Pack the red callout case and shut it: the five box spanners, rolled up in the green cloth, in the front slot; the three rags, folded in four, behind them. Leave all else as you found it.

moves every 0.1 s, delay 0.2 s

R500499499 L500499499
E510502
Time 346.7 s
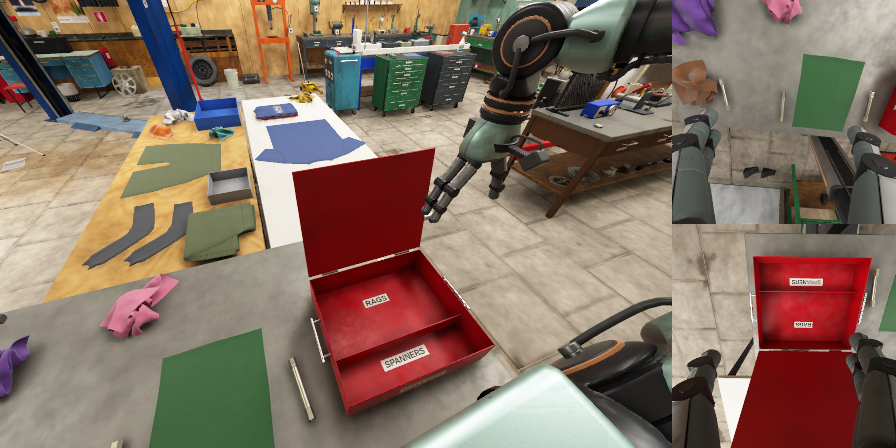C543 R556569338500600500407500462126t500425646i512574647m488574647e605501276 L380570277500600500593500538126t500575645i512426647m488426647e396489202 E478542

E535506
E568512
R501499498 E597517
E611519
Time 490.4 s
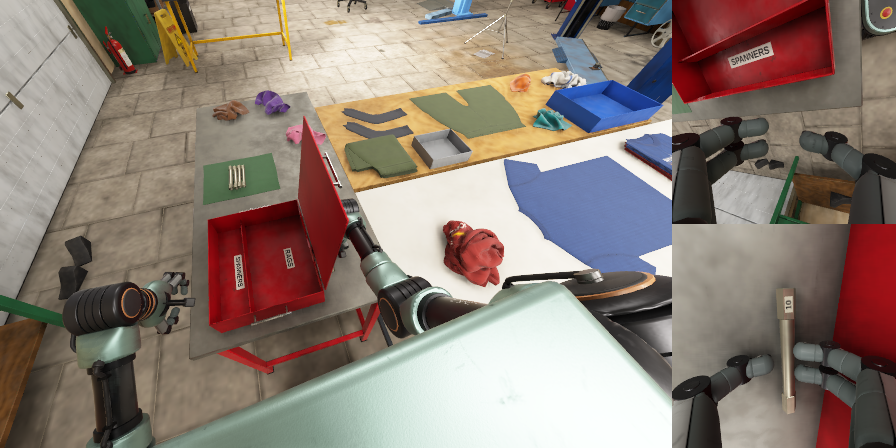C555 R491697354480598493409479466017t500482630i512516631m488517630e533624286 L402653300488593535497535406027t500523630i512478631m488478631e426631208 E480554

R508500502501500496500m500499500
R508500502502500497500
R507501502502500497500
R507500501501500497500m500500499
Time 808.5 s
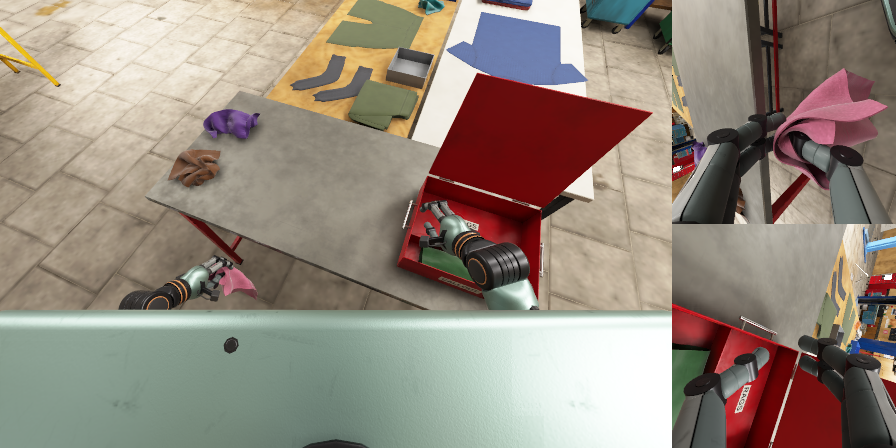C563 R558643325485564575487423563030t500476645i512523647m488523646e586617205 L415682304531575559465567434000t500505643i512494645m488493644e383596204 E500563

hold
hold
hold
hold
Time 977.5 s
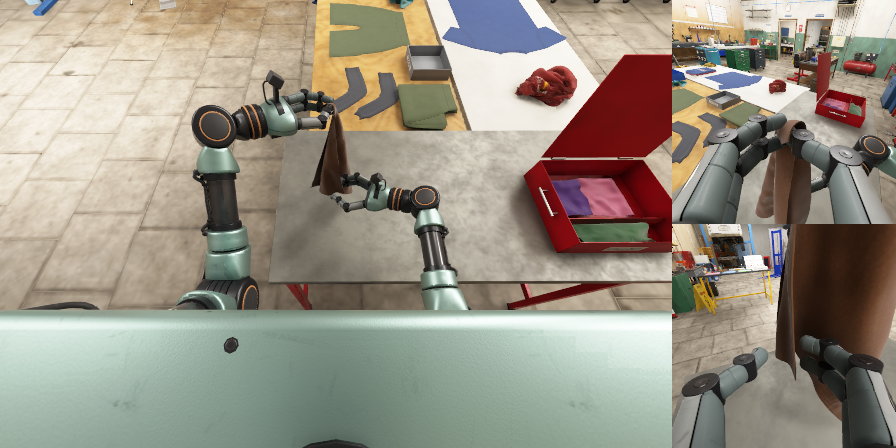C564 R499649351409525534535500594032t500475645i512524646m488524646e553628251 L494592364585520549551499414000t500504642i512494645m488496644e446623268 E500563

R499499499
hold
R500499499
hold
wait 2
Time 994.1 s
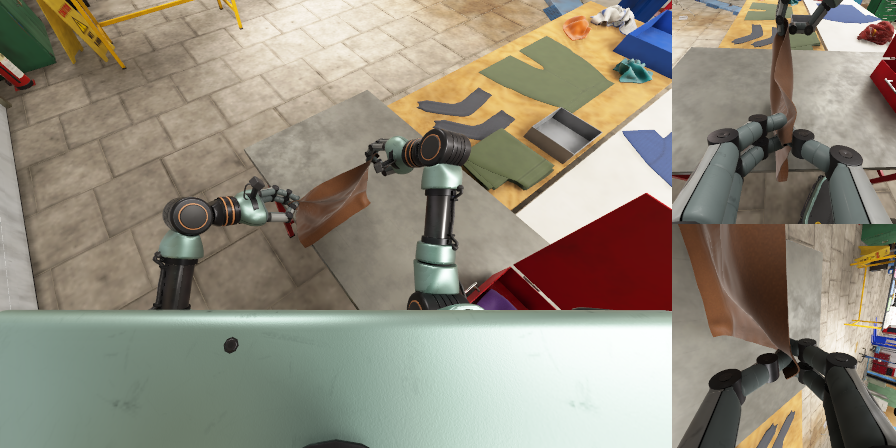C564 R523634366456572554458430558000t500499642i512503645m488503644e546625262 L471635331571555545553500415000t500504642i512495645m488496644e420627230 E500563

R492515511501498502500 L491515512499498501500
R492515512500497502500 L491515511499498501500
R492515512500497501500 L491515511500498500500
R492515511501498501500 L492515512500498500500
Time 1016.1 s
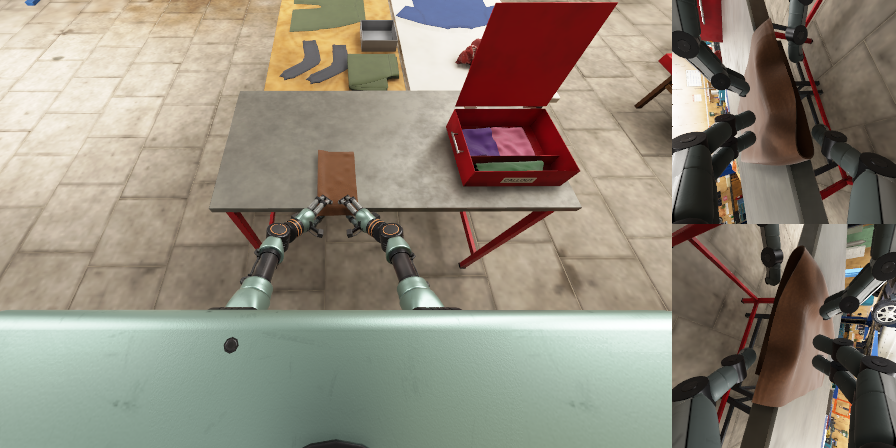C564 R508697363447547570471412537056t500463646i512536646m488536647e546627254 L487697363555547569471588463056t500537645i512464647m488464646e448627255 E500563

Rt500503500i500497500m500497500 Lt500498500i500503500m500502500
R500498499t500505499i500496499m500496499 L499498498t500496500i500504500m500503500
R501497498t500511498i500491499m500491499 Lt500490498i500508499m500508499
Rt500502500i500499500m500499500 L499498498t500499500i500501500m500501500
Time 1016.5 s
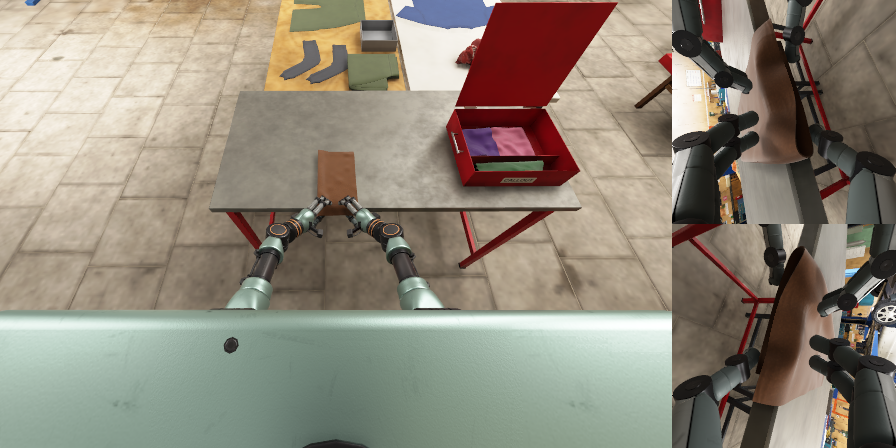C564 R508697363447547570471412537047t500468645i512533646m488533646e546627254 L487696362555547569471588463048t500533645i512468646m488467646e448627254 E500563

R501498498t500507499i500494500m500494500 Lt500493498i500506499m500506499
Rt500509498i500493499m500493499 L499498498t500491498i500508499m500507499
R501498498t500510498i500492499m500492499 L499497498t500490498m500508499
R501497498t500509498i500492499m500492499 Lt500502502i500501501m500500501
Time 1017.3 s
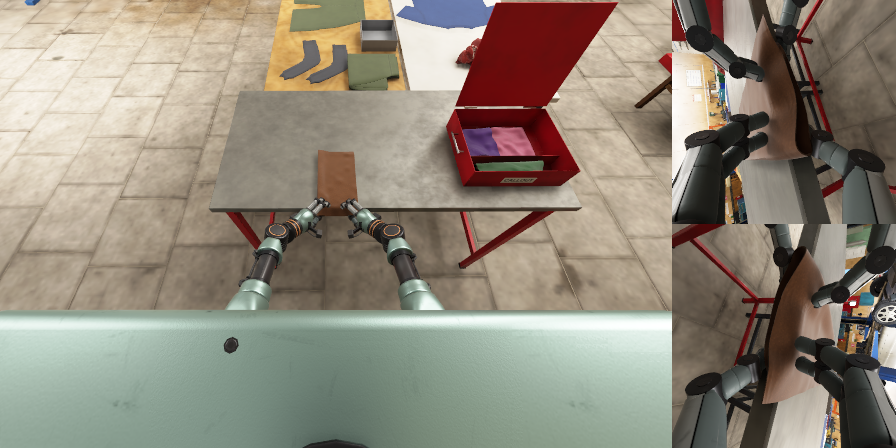C564 R508696361446547570471412538019t500480644i512517644m488517644e546627252 L486696361555547569471588463025t500521644i512480645m488479645e448628252 E500563

Rt500515495i500495499m500494499 L499494498t500484494i500507498m500508498
R502494497t500516494i500494499m500493498 Lt500481493i500509498m500508498
Rt500518493i500493498m500492498 L498494498t500480492i500510497m500510497
R502495497t500521491i500493498m500492497 L499496499t500484493i500510496m500511496
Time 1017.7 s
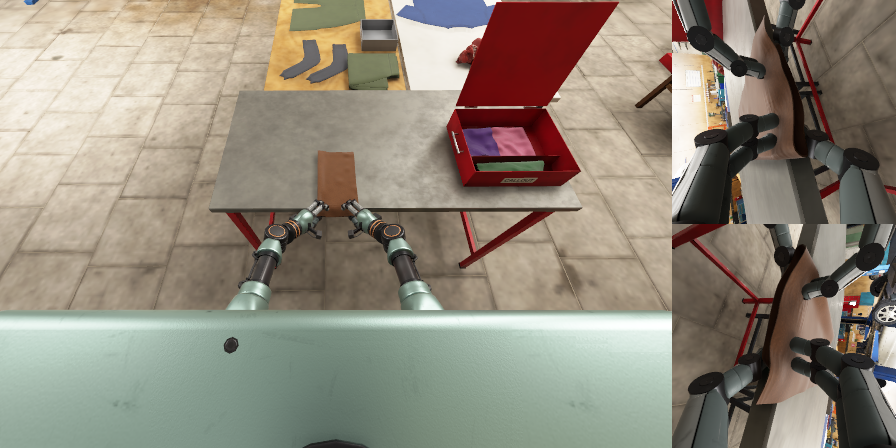C564 R509695361446547570471412538016t500479646i512512644m488513644e546627251 L486695360555547569471588463003t500510641i512490643m488489643e448628251 E500563

R502497499t500515494i500494498m500493498 L499498499i500510496m500511496
R501501499t500510496i500492498m500493498 Lt500487494i500511496m500512496
R502501499t500510496m500492498 L498501499i500512496
R502500499t500511495i500490497m500490497
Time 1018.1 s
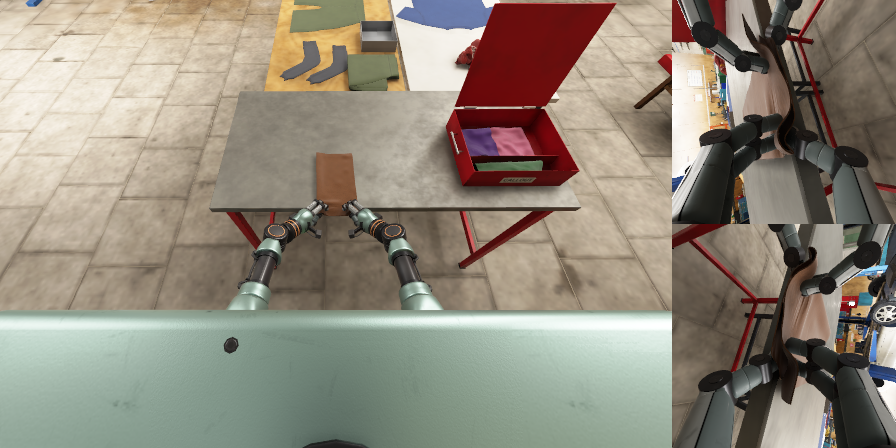C563 R509694361446547570471412537000t500494641i512510643m488509643e546628251 L486694361555546569471589463000t500505640i512491643m488490643e448628252 E500563

R502500498t500513494i500489496m500489496 L498501498t500486493i500513495m500513496
Rt500514493i500488495m500488495 L498500498m500513495
R502499499t500515492i500487495m500487495 L498499498t500485492i500514495m500514495
Rt500516491i500486494m500486494 Lt500484491i500515494m500514494
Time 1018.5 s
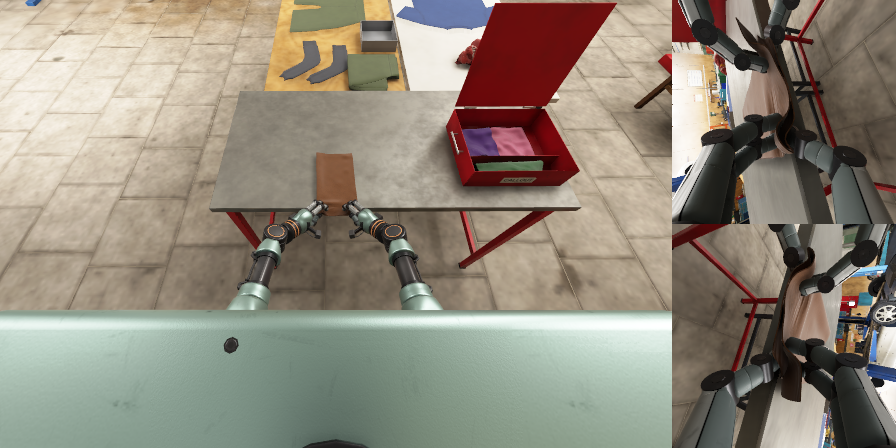C563 R509694361446547570471412537000t500494642i512509644m488509644e546628250 L486693361555546569471589464000t500505642i512491644m488490644e448628251 E500563

Lm500515494
R501500499i500485494
hold
Li500515493
Rt500517491
Rm500486494
hold
Ri500485493
Rt500517490 L499500499499500500500
R501499499499500501500i500484493m500485493 L499498499499500499500
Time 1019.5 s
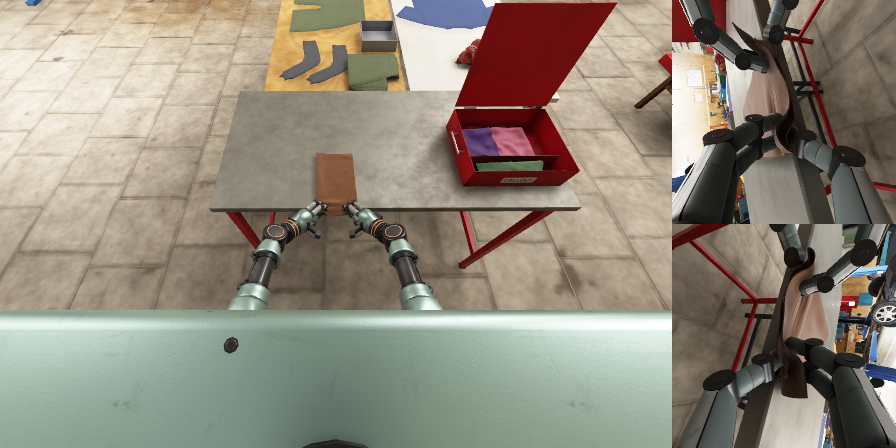C563 R509693361446547570471412537000t500494642i512509645m488508645e546628250 L486693361555546569471589464000t500506642i512491645m488491645e448628250 E500563

R502496499498501502500 L498495499499500499500
R502492499498501502500 L498493499498499498500
R501489499498501502500 L499490499498499498500i500515493
R501487499498501502500 L499486499498499498500
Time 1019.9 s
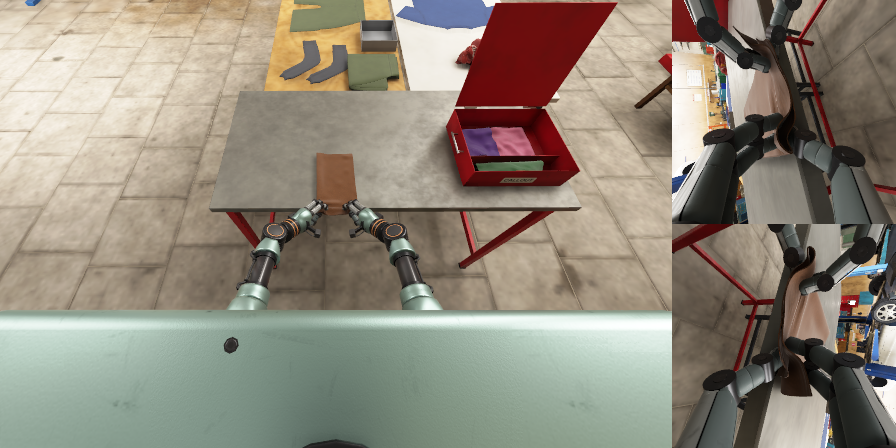C564 R509691360446547570474412539000t500494642i512509645m488508645e546628249 L486692360556547568473588462000t500505642i512492645m488492645e448628249 E500563

R502485499498501502500 L499483498498499498500
R502483498498500502500 L499482499497499498500
R502482498497500503500 L499482500497499497500t500483490
R501481500497501504500 L498479501497499496500
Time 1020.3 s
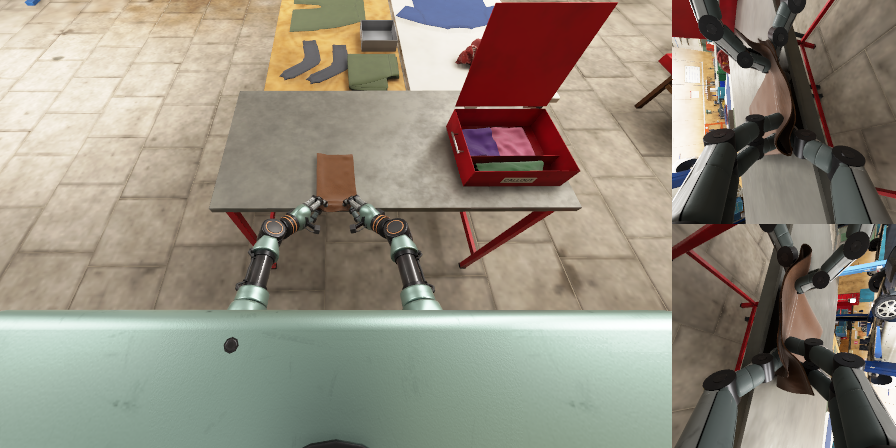C564 R509685361445547569477412542000t500494642i512509645m488508645e546628246 L486685360557547568477588458000t500505642i512492645m488492645e448628247 E500563

R501477502496502504500 L498475502496499495500
R501472504495502505500 L498471504495498495500t500483491
R501466506494502506500 L498466507494498494500
R501463507494502507500 L498463508494498494500i500515493m500515493
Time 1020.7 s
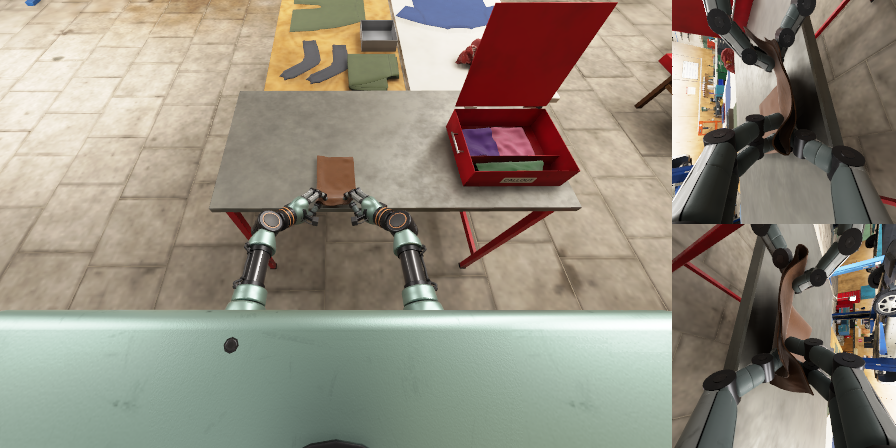C564 R509675362443547567484413547000t500494642i512509645m488508645e545628245 L485675362558547566484586453000t500505642i512492645m488492645e448628246 E500563

R501461508494502507500 L498460508494498494500i500516493
R501460507494501506500 L499459507495498493500t500483490
R501461504494501506500 L499460505495498493500
R501462501494502506500 L498461503494499494500
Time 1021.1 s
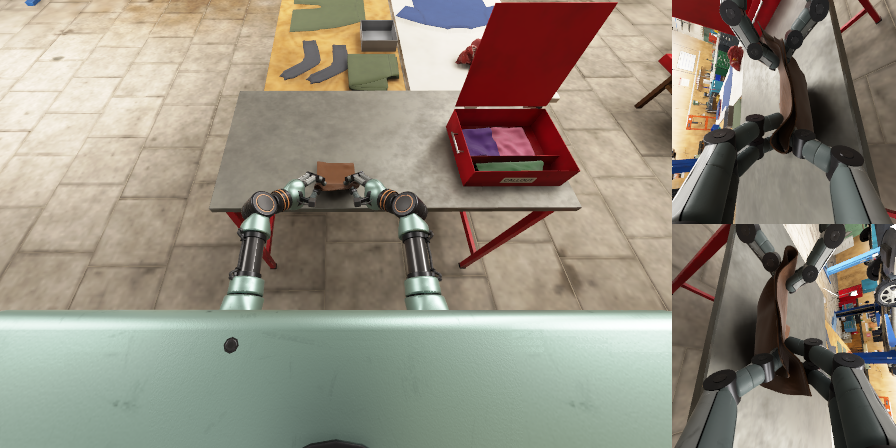C564 R509658366440547565494417555000t500494642i512508645m488508645e545628248 L485659366561547564493583445000t500505642i512492645m488491645e448628249 E500563

R502463500494502506500 L499462500494499494500
R502462499494502507500t500518490 L499461499494498494500
R502463498494502507500 L499462498494498494500
R502463497494502506500 L499462498495498493500
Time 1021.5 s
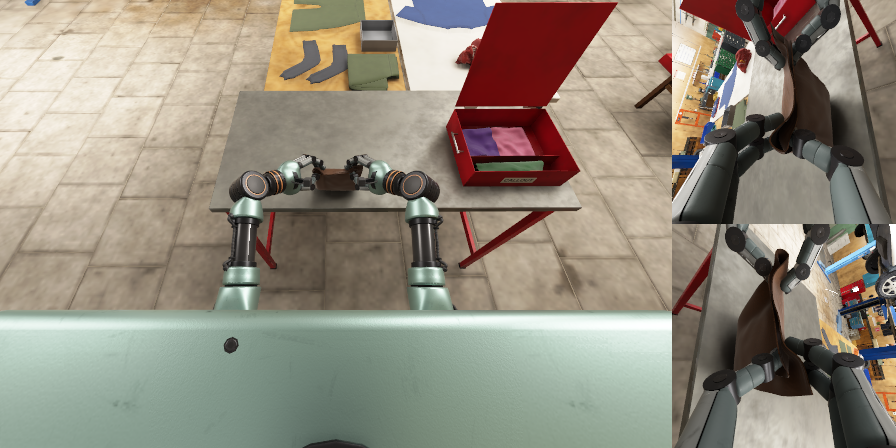C564 R509642367437547562503422562000t500494642i512508645m488507645e545627251 L485642367564547561502578438000t500505642i512492645m488491645e448628252 E500563

R502463497494501506500 L499462498495498493500
R501465498495501506500 L498463498494498494500
R501466497495502506500m500485493 L498465498494498494500
R502468497494502506500 L499468497495498494500
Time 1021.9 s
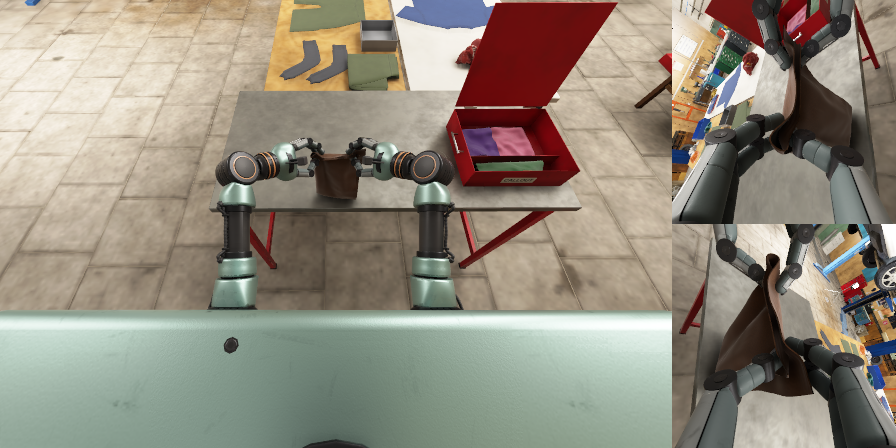C564 R509626366434546560512428568000t500495642i512508645m488508645e545626256 L485626366567546559512572431000t500505642i512492645m488491645e448627257 E500563

R502470497494502506500 L499470496495499494500
R502473497496501505500 L499471497495499495500
R502473496496501504500 L499472497496499496500
R502474496496501504500 L499474496497499496500
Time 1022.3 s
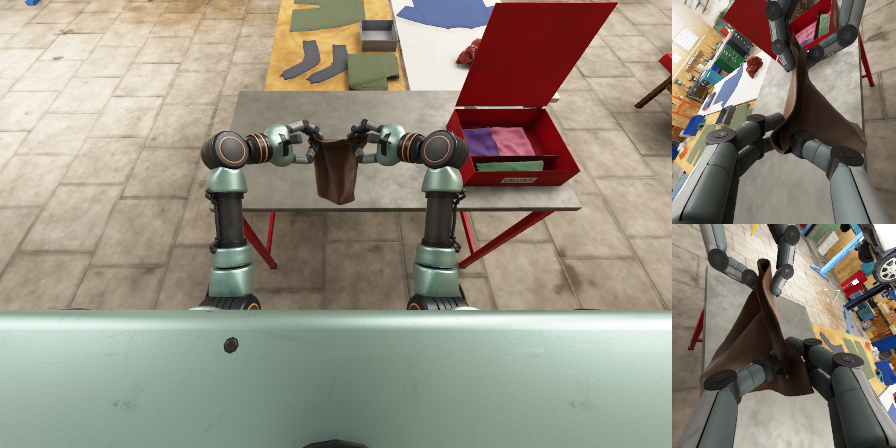C564 R509614366432544559520434573000t500495643i512508645m488508645e546625261 L486614366569544557519565426000t500505642i512492645m488492645e447625262 E500563

R502475496496501505500 L499475496496498496500
R502478496496501504500 L498477496496498496500
R502481496496501504500 L499480496497499496500i500516492
R502484496497501503500 L498483496497499497500
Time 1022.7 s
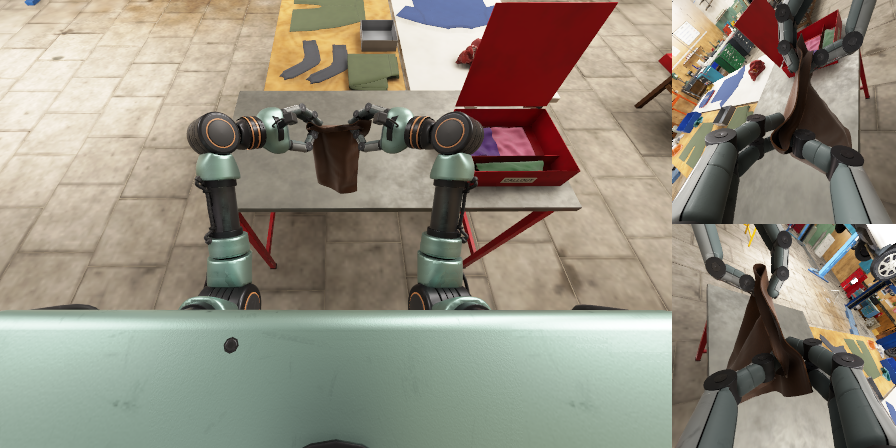C564 R510603364430543557525440576000t500495643i512508645m488507645e547623266 L486603365571543556524560424000t500505642i512493645m488492645e447624266 E500563

R502488496498501502500 L498487496498499498500
R502492497498501502500 L498491497498500498500
R502496498i500485493 L498496498499500499500
hold
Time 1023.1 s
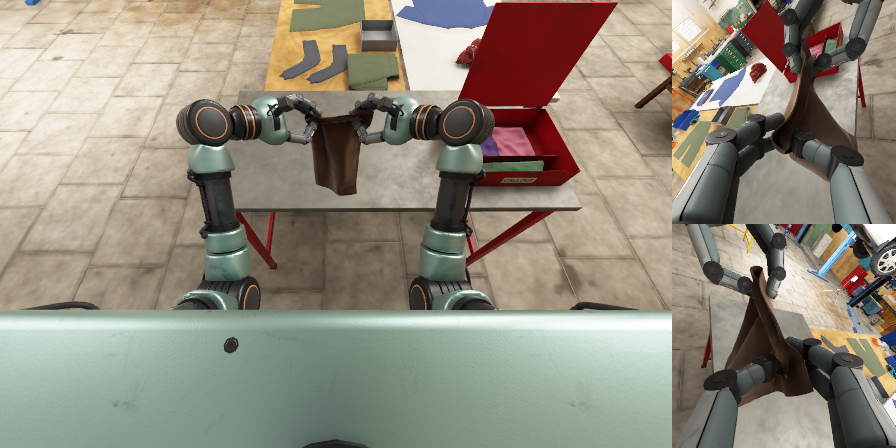C564 R510598363429543556528444578000t500495643i512508645m488507645e547623268 L486598364572542555527556422000t500505642i512493645m488492645e446623269 E500563

Lt500482490
Ri500485492m500485493
Lm500516493
hold
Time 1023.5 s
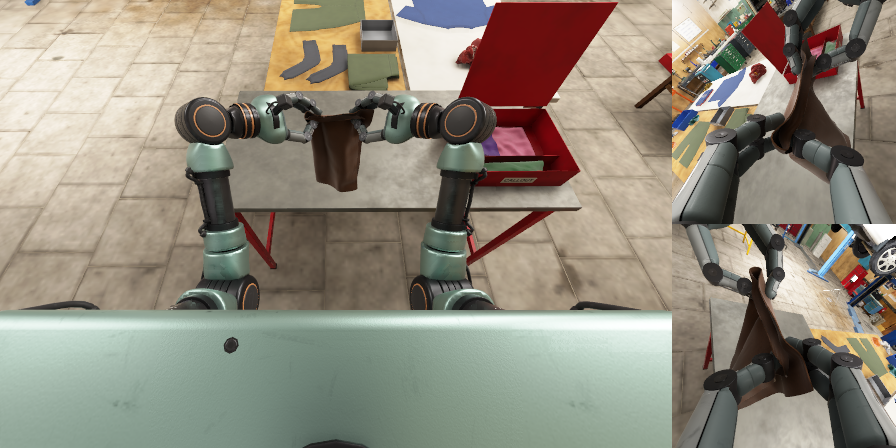C564 R510597363429543556528444578000t500494643i512507645m488507645e547622268 L486598364572542555527556422000t500505643i512493645m488492645e446623269 E500563

Rt500519489
hold
hold
hold
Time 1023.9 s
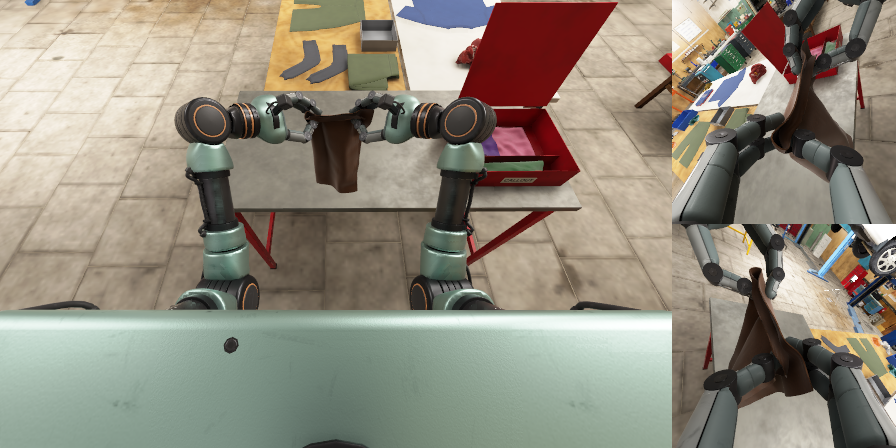C564 R510597363429542556528444578000t500495643i512507645m488507645e547622269 L486598364572542555527556422000t500505643i512493645m488492645e446623269 E500563

hold
hold
hold
hold
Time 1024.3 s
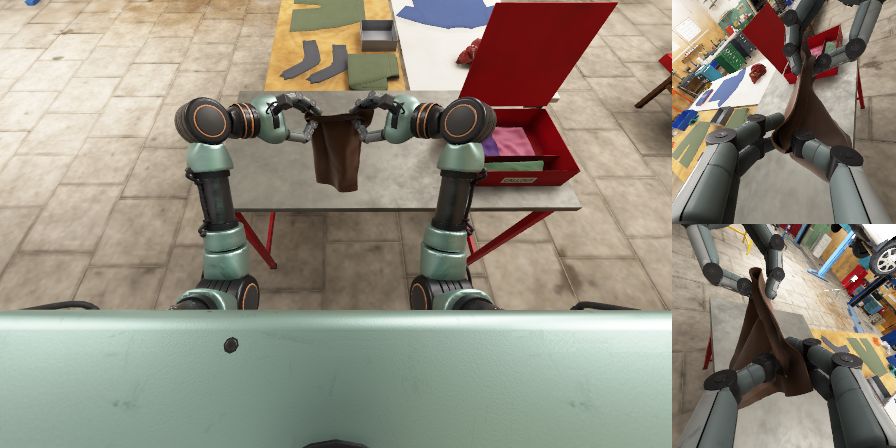C564 R510597363429542556528444578000t500495643i512507645m488507645e547622269 L486598364572542555527556422000t500505643i512493645m488492645e446623269 E500563

hold
B500498500
B502492500
B503484500
B505475500
B506468500
B508460500
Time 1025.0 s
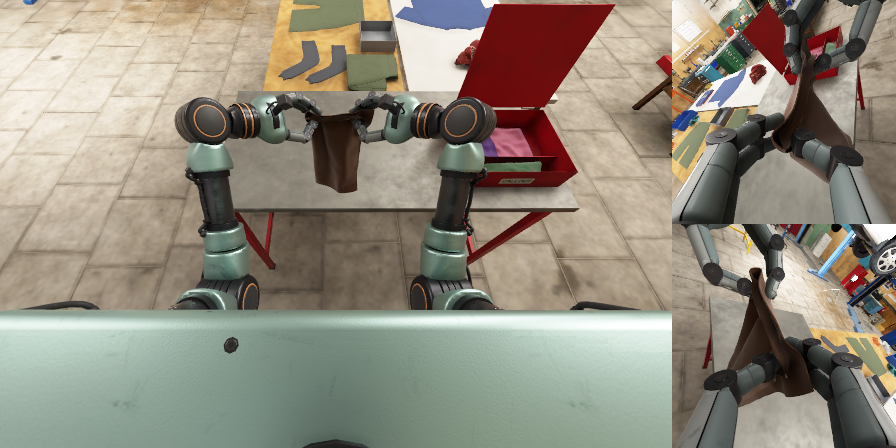C564 R510597364429543556528444578000t500495643i512507645m488507645e551622269 L486598364572542555528556422000t500505643i512493645m488492645e450623270 E500563

B509455501
B510450501
B511444500
B512440500
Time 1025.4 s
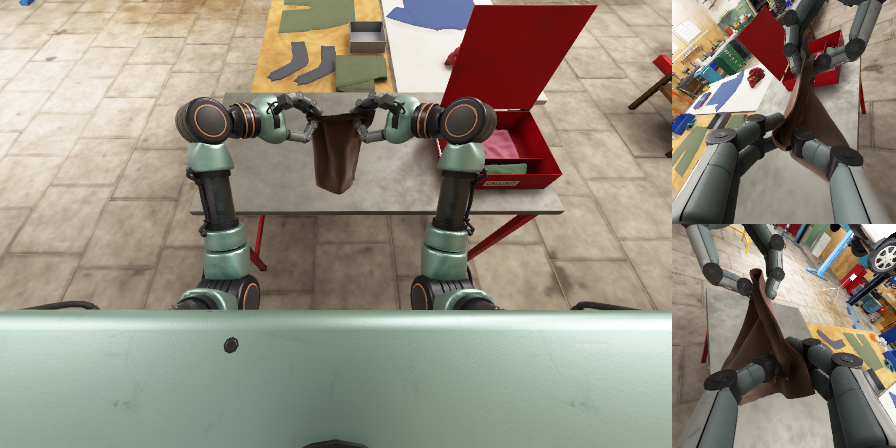C564 R510598364429543556528444578000t500495643i512507645m488507645e551622269 L486598364572542555527556422000t500505643i512493645m488492645e449623270 E500563

B513436500
B514433501
B514431501
B514430500
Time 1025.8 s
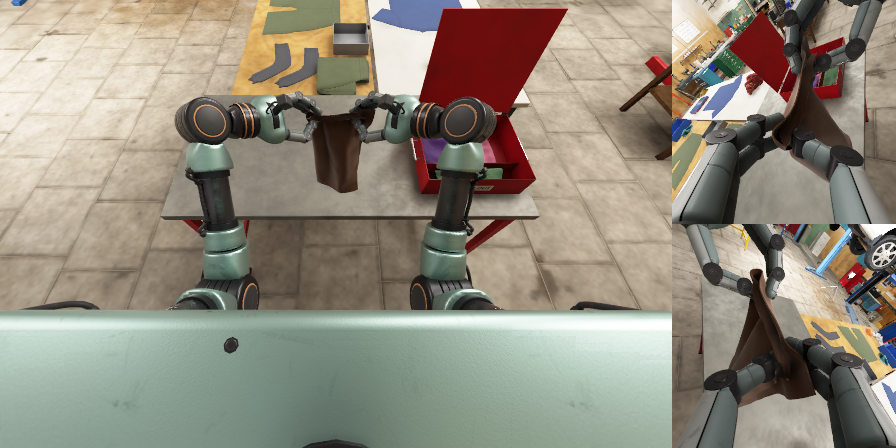C564 R510597364429543556528444578000t500495643i512507645m488507645e552622269 L486598364572542555527556422000t500505643i512493645m488492645e450623270 E500563

B513432500
B514432500
B513434501
B513437501
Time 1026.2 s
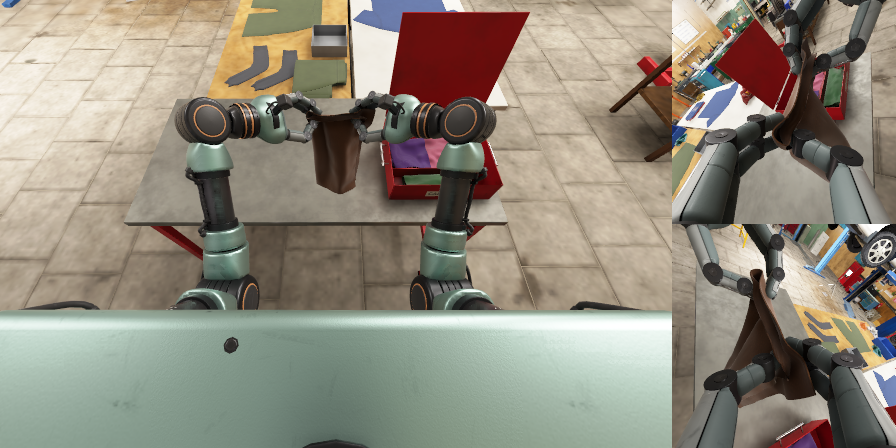C564 R510598363429542556528444578000t500495643i512507645m488507645e551622269 L486598364572542555527556422000t500505643i512493645m488492645e449623270 E500563

B512440500
B511446500
L496499498 B510450500
B508457500
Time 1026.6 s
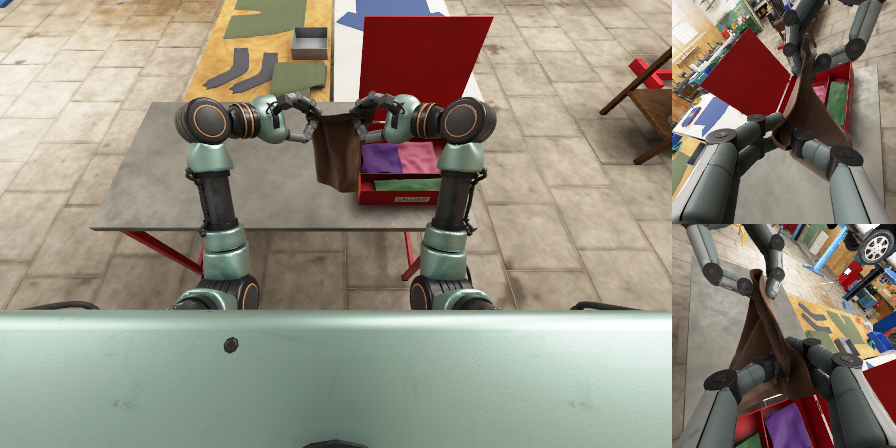C564 R510598363429542556528444578000t500495643i512507645m488507645e550622269 L486598364572542555527556422000t500505643i512493645m488492645e448623270 E500563

B507463500
B506471501
B505478500
B503486500
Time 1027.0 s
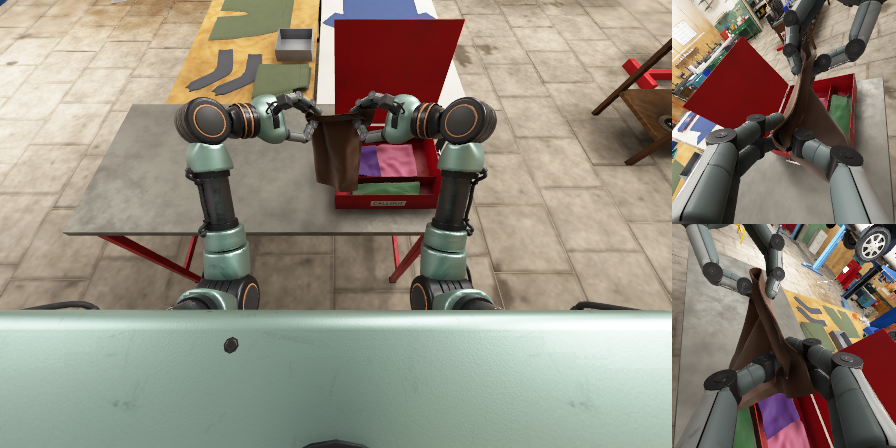C564 R509598363429542556528444578000t500495643i512507645m488507645e548622269 L485597363572542555527556422000t500505643i512493645m488492645e446623269 E500563

B501493500
B503495500
B509489500
B518478501
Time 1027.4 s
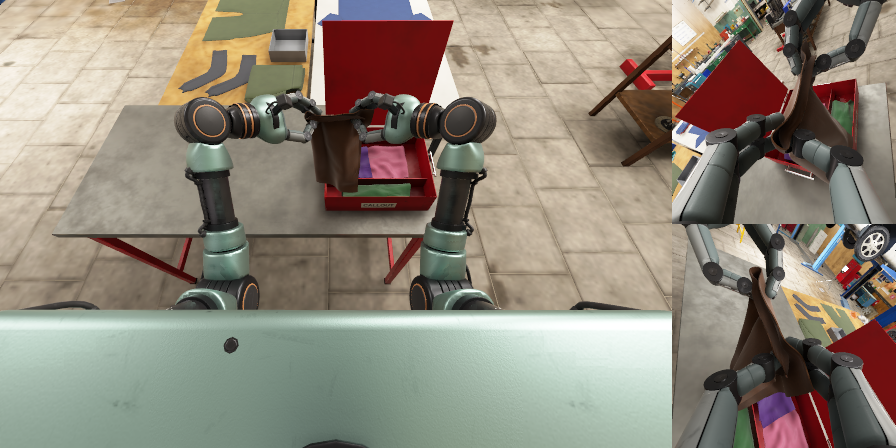C564 R509598363429542556528444578000t500495643i512507645m488507645e547622268 L486598363572542555527556422000t500505643i512493645m488492645e446623269 E500563

B526468501
B532460501
B536454501
B539451501
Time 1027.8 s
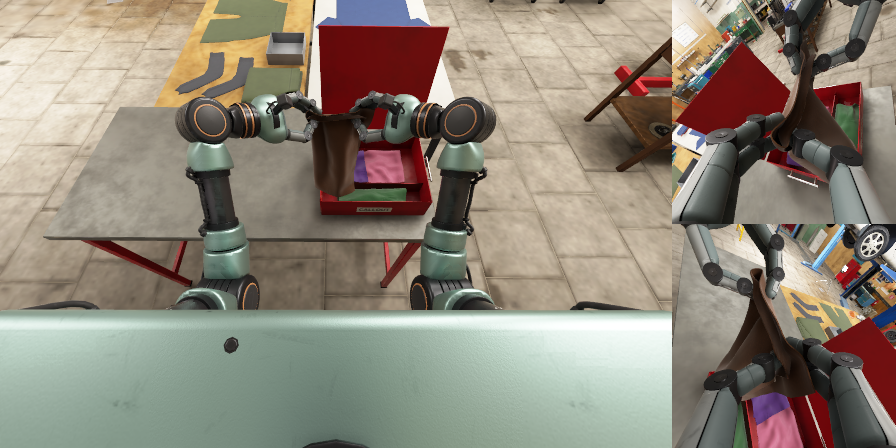C563 R511597364429543557528443578000t500495643i512507645m488507645e553623272 L487597364572542555528556422000t500505643i512493645m488492645e452623273 E500563

B540451501
B538453501
B537454502
B532460502
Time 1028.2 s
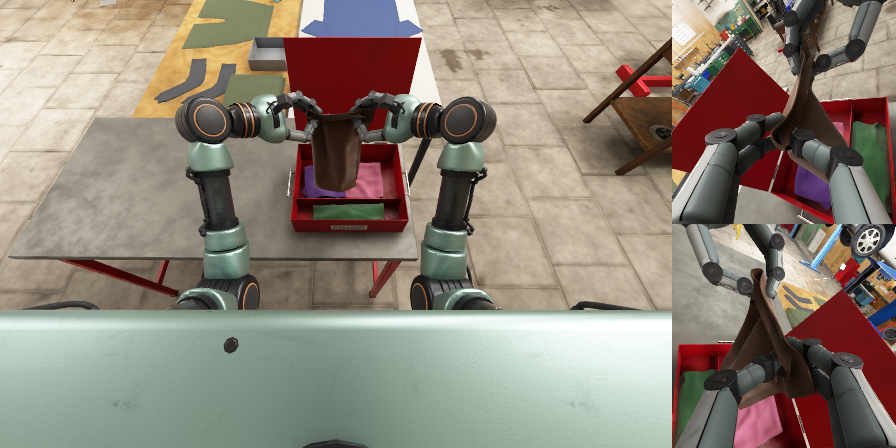C564 R510598363429542556528444578000t500495643i512507645m488507645e549622270 L486598364572542555527556422000t500505643i512493645m488492645e448622271 E500563

B526467501
B519476500
B512486500
hold
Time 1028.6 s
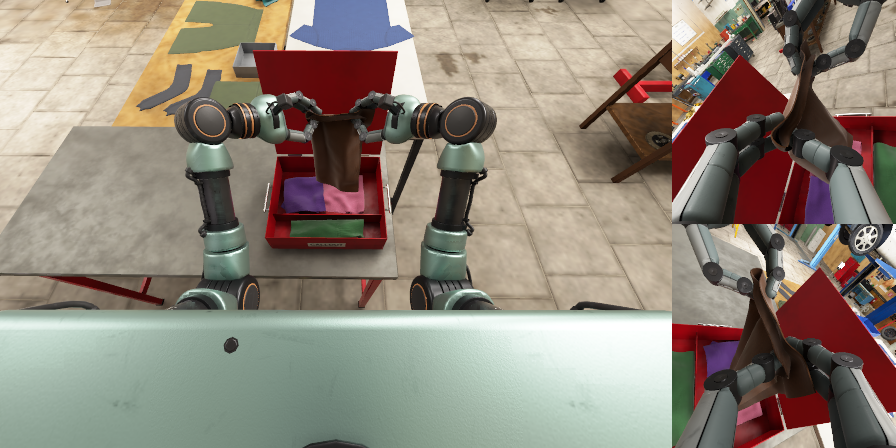C564 R509598363429542556528444578000t500495643i512507645m488507645e547622268 L485598363572543555527556422000t500505643i512493645m488492645e446622268 E500563

hold
hold
hold
hold
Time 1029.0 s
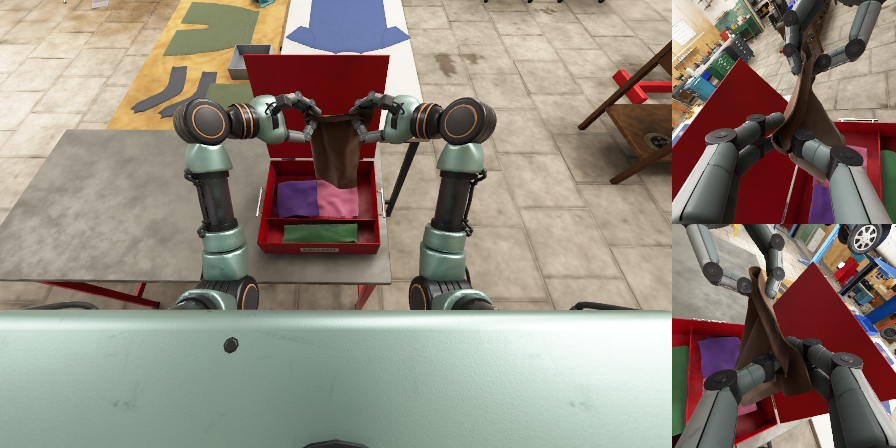C564 R510597363429542556528444578000t500495643i512507645m488507645e547623268 L486597363572542555527556422000t500505643i512493645m488492645e446623269 E500563

hold
hold
hold
hold
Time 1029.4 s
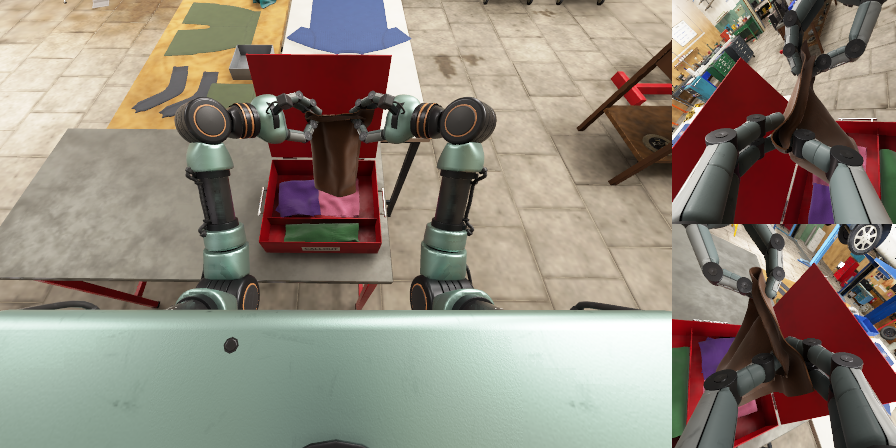C564 R510598364429542556528444578000t500495643i512507645m488507645e547622268 L486598364572542555527556422000t500505643i512493645m488492645e446623269 E500563

hold
R500499499500500500500 L500499499
hold
hold
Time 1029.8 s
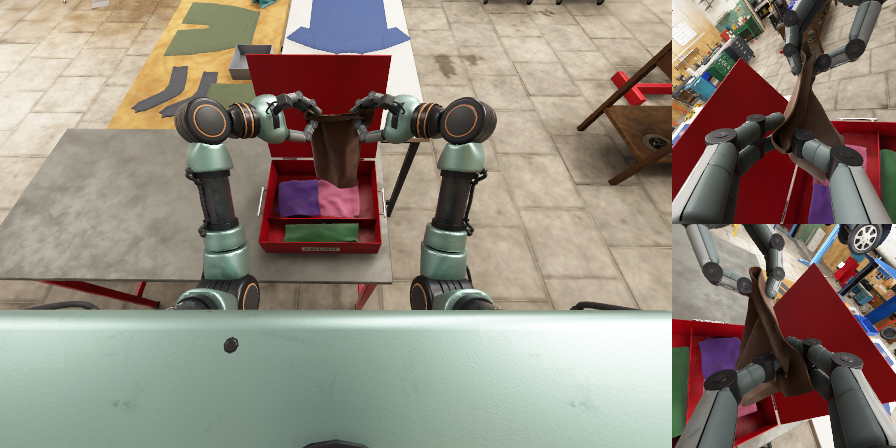C564 R510597364429542556528444578000t500495643i512507645m488507645e548622269 L486597364572542555527556422000t500505643i512493645m488492645e447623270 E500563

hold
hold
hold
hold
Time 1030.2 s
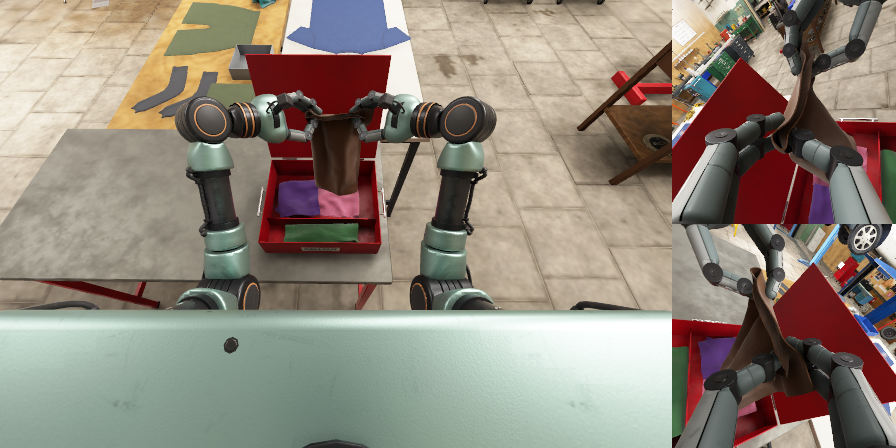C564 R510597364429542556528444578000t500495643i512507645m488507645e547622269 L486598364572542555527556422000t500505643i512493645m488492645e447622269 E500563

hold
hold
hold
hold
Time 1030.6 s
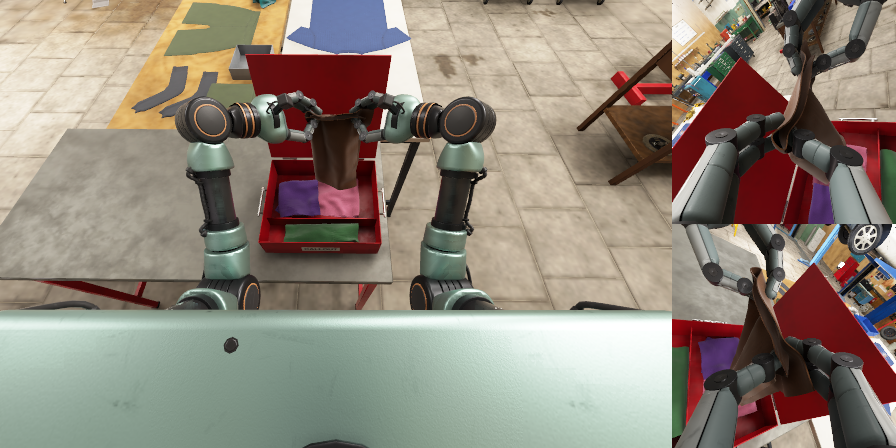C564 R510597364429543556528444578000t500495643i512507645m488507645e547622269 L486598364572542555527556422000t500505643i512493645m488492645e447622269 E500563

hold
hold
hold
hold
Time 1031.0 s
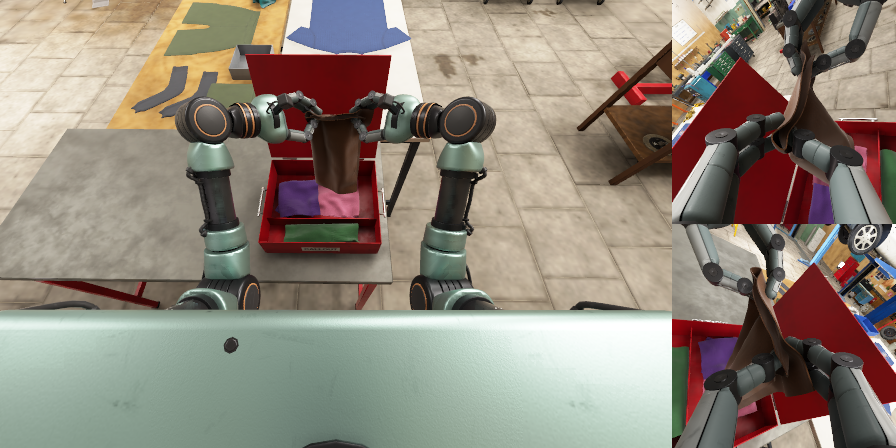C564 R510598364429543556528444578000t500495643i512507645m488507645e547622269 L486598364572542555527556422000t500505643i512493645m488492645e447622269 E500563

hold
hold
hold
hold
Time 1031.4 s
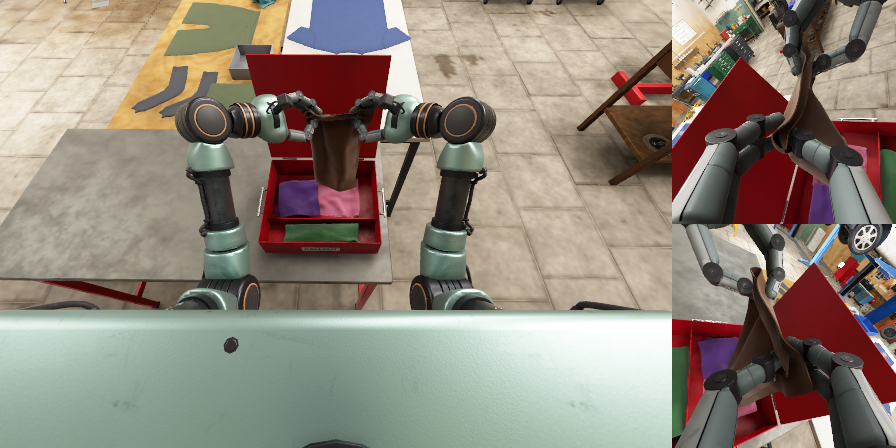C564 R510598364429543556528444578000t500495643i512507645m488507645e547622269 L486598364572542555527556422000t500505643i512493645m488492645e447622269 E500563

hold
hold
hold
hold
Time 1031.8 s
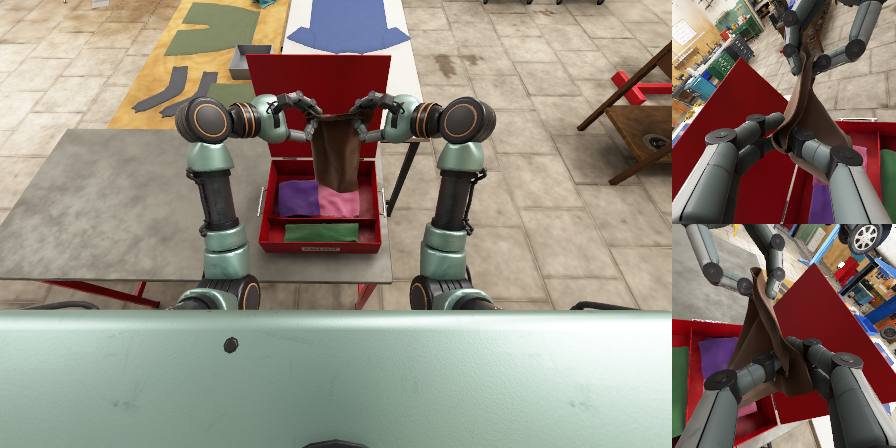C564 R510598364429543556528444578000t500495643i512507645m488507645e547622269 L486598364572542555527556422000t500505643i512493645m488492645e447622269 E500563

hold
hold
hold
hold
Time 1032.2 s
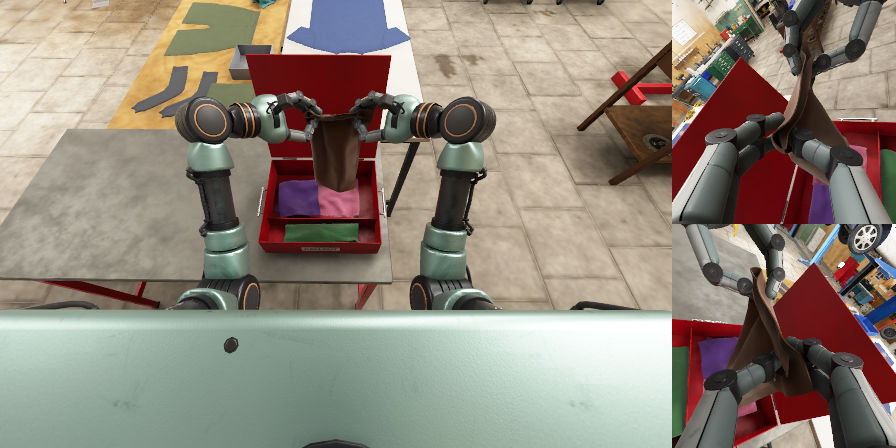C564 R510598364429543556528444578000t500495643i512507645m488507645e547622269 L486598364572542555527556422000t500505643i512493645m488492645e447622269 E500563

hold
R501501497499500500500 L499501497
R501504495498500499500 L499504495499501501500
R501507493498499499500 L499507493497501501500
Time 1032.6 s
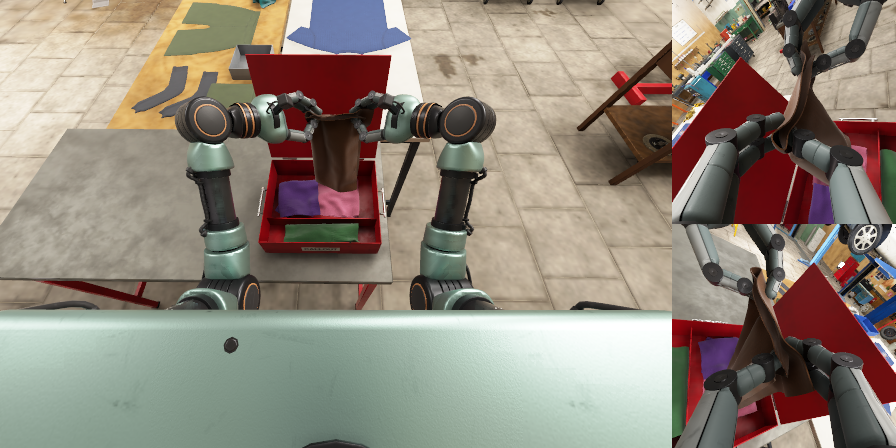C564 R510598364429543556528444578000t500495643i512507645m488507645e547622268 L486598364572542555527556422000t500505643i512493645m488492645e447623269 E500563

R501509491497499498500 L498509492496501502500
R501510491496499498500 L498510491496501502500
R501510492496499498500 L499511491496501502500
R502511492496499498500 L499511492496501502500
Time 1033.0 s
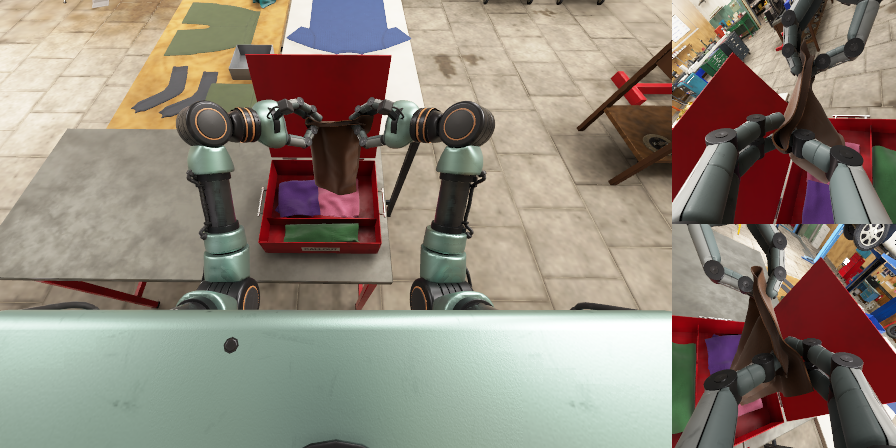C564 R510601361429546554526447580000t500495643i512507645m488507645e547623267 L486601361572546552525553419000t500505643i512493645m488492645e446623268 E500563

R502511492496499498500 L498510492496501502500
R502510492496499498500 L498510492496501502500
R501510492496499498500 L498510493496501502500
R501510492496499498500 L498510493497501502500
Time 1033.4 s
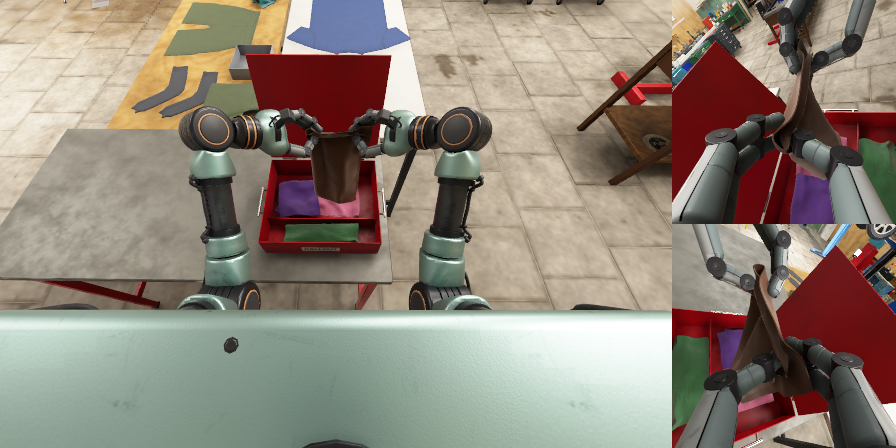C564 R510606358430551550524451584000t500495643i512507645m488507645e547624265 L486606358571551548522549416000t500505643i512493645m488492645e447624266 E500563

R502510493497499499500 L498510492497501502500
R502510492497499499500 L499510492497501502500
R502510492497499499500 L499510492497501501500
R502509492497499499500 L499510492497501501500
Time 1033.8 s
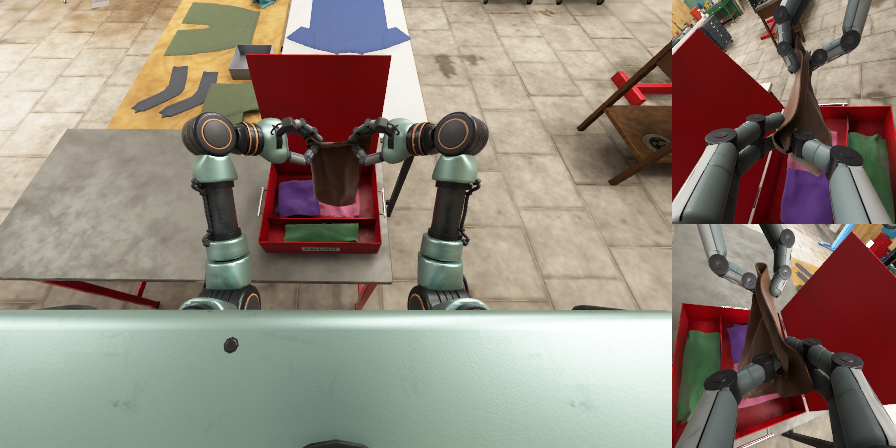C564 R510611355430555546521455587000t500495643i512507645m488507645e547624263 L486611356571555545520545413000t500505643i512493645m488492645e447625264 E500563

R501510493497499498500 L498510493497501502500
R501510494497499498500 L498510494497501502500
R501510495497499499500 L499510495497501501500
R502510497498499499500 L499510497498501501500
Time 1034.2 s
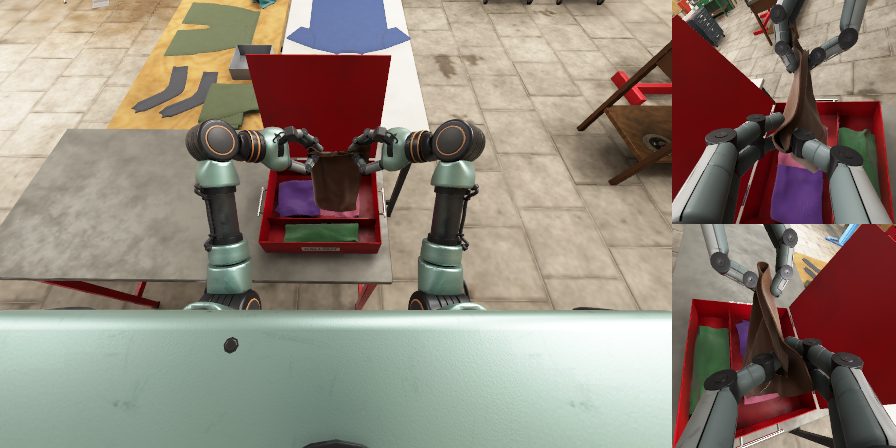C564 R510616353431558542519458589000t500495643i512507645m488507645e546625261 L485616353570558541518542411000t500505643i512493645m488492645e447625262 E500563

R502510499499500498500 L499509499
R502510502 L499509502500500501500
R501509504501501499500 L499510504501499502500
R501509506 L499510506
